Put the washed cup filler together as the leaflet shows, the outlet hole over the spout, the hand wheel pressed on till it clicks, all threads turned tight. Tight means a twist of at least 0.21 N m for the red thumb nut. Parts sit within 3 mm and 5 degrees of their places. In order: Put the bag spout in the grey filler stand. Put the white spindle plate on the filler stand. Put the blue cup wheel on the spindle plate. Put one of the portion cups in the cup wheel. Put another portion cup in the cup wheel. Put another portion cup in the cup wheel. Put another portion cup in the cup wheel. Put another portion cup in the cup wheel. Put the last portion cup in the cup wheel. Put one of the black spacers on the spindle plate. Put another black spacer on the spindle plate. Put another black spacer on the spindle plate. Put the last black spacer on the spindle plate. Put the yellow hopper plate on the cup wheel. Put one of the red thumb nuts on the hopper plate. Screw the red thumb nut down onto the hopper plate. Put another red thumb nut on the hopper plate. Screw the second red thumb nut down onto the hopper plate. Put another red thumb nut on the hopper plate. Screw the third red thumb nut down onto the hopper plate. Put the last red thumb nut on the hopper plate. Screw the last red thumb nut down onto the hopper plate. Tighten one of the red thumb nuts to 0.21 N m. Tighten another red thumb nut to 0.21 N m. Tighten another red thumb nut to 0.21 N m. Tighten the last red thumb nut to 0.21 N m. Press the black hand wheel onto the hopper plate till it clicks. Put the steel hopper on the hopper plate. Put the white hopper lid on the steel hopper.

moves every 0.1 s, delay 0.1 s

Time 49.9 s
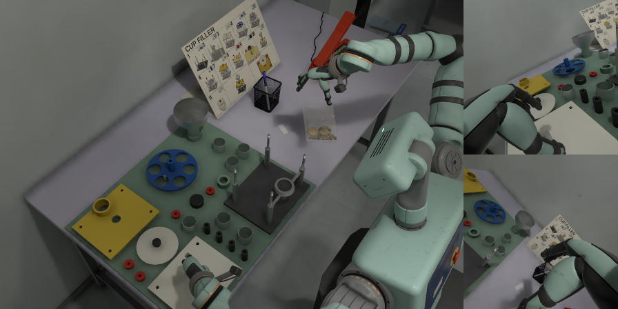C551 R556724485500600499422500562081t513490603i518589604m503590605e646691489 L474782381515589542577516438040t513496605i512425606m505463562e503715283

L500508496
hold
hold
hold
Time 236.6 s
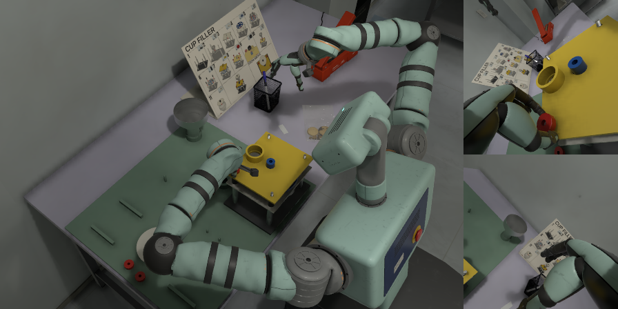C551 R537725500500600499422500563081t513490603i518589604m503590605e628691503 L499763449500600501485501401018t513481604i513440605m505462553e461721360

L500498495t500513500i500485500m500500505
L500498495499500500500t500517500i500482500m500500505
L500499496t500519500i500482500m500500505
L500499496t500518499i500484498m500500504
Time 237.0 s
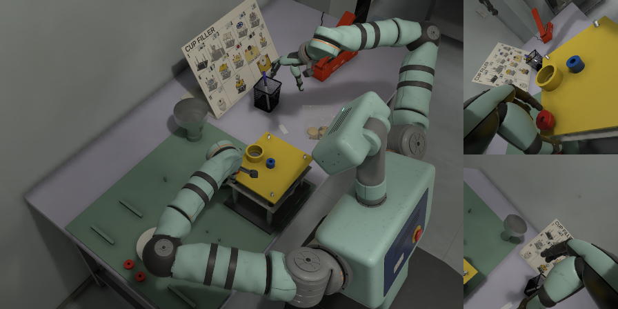C551 R537724500500600499422500563081t513490603i518589604m503590605e628691503 L499763448500600500485500401040t513495605i513424606m505463558e461721359

L500499496m500501504
L500498496
L500498496
L500499496
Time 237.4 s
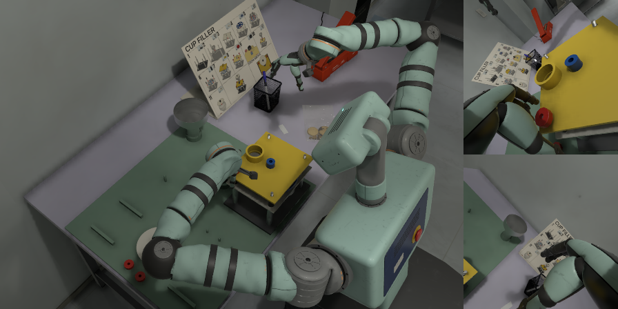C551 R537725500500600499422500563081t513490603i518589604m503590605e628691503 L498763446500600500485500401060t513510603i513411604m505464562e461721358

L500499496
L501499495
L501499495
L500498496
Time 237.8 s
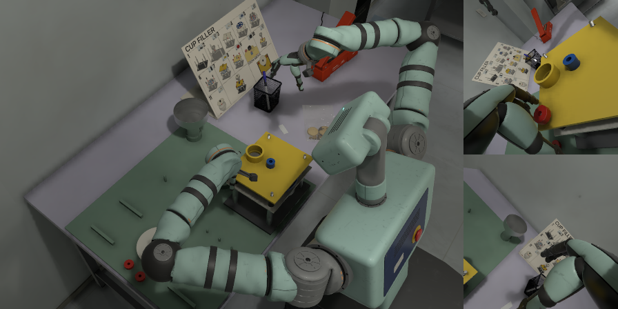C551 R537725500500600499422500563081t513490603i518589604m503590605e628691503 L498763445500600500485500401060t513510603i513411604m505464562e461720356

L500498495
L501499491
L503499487
L508499486
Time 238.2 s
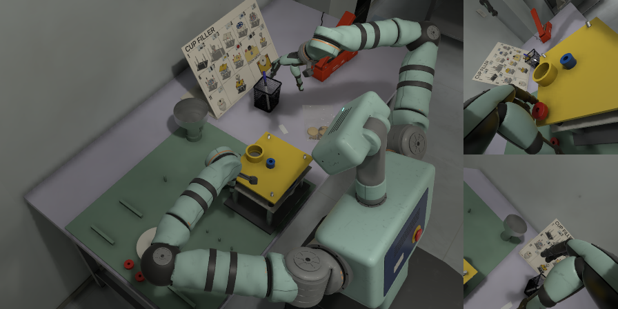C551 R537725500500600499422500563081t513490603i518589604m503590605e628691503 L499763441500600500485500401061t513510603i513409603m505464562e461720353

L510499486
L503498479i500504502
L494498475i500505502
L487499487i499506502
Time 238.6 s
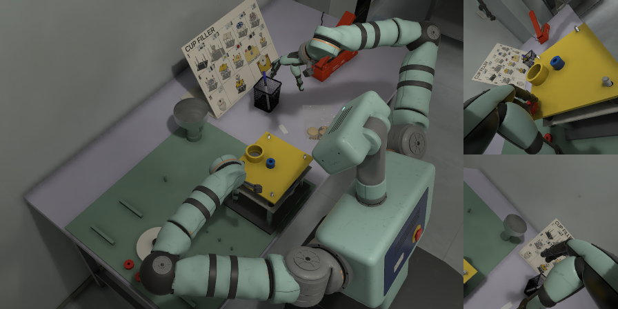C551 R538725500500600499422500563081t513490603i518589604m503590605e628691503 L500763435500600500485500401062t513510603i515407603m505464562e461719348

L484499503i497506502
L484500511i497504501
L486500515i495498499
L496500521i496493498
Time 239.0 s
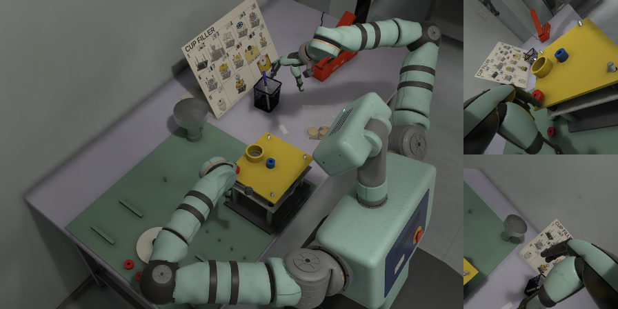C551 R537724500500600499422500563081t513490603i518589604m503590605e628691503 L494763435500600500485500401055t513510603i515421607m505464562e461720345

L507499525i497488496
L515498513i500488496
L518498496i502490497
L517498487i503493497
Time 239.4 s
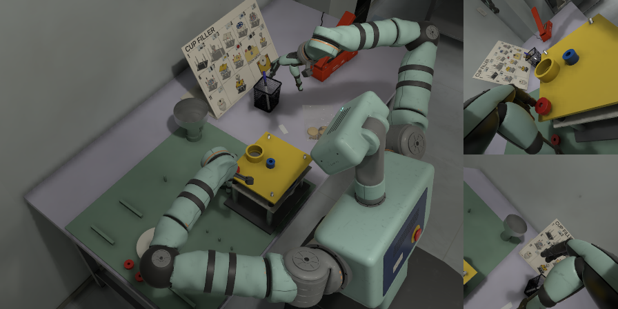C551 R537725500500600499422500563081t513490603i518589604m503590605e628691503 L497764442500600500485500401060t513511603i510412604m505464562e460721353

L513499484
L503499479i503501501
L494499475i502503501
L488499487i500504502
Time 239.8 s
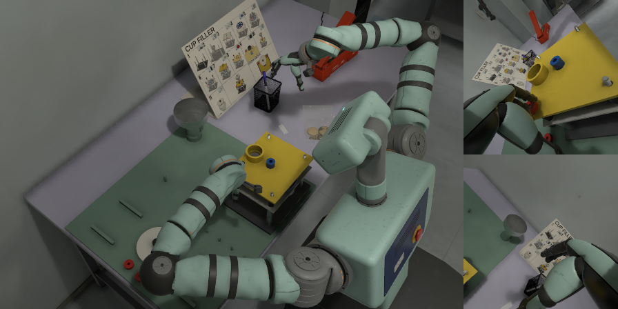C551 R538725500500600499422500563081t513490603i518589604m503590605e628691503 L500763435500600500485500401063t513510603i515405602m505464562e461719348

L484499503i498505502
L483500511i496504501
L484501515i492501500
L491502523i490494498
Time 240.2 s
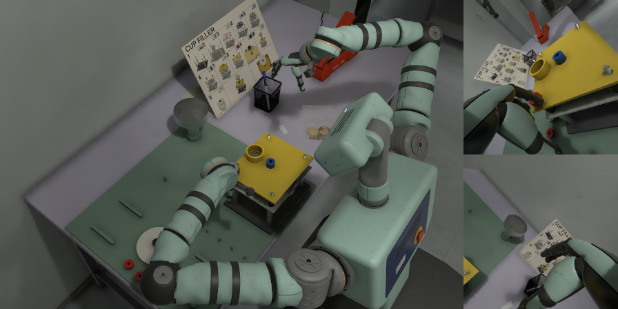C551 R538724499500600500422500563081t513490603i518589604m503590605e628691503 L496763435500600501483501401056t513510603i520420607m505464562e461720345

L503500527i493487496
L514499515i496480494e500496518
L520498498i500484494
L518497488i501493497
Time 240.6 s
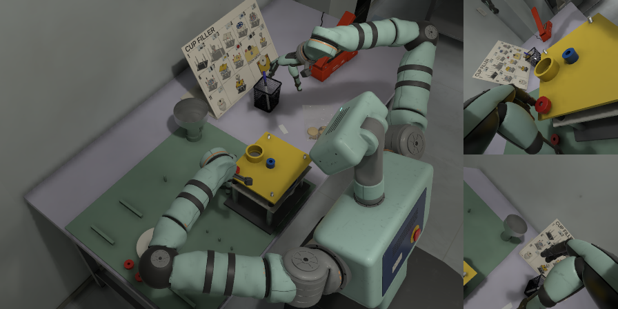C551 R537725501500600499422501563081t513490603i518589604m503590605e628691503 L496764442500600500485500401061t513511603i510411603m505464562e460720352

L513498484i503496499
L502499478i503499500
L492500476i503501501
L487499488i500505502
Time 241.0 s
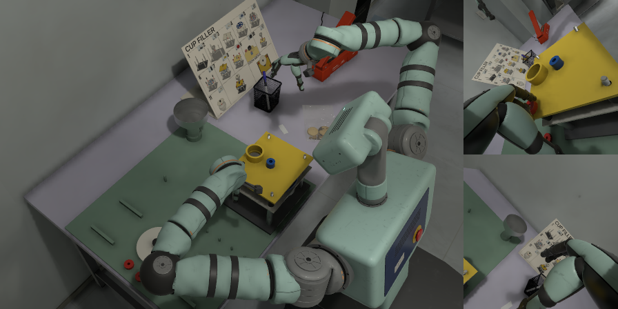C551 R538725500500600499422500563081t513490603i518589604m503590605e628691503 L500764435500600500485500401065t513510603i514402600m505464562e461719348

L485499503i498508503
L483499511i494508503
L483501514i490507502
L489502522i485504501
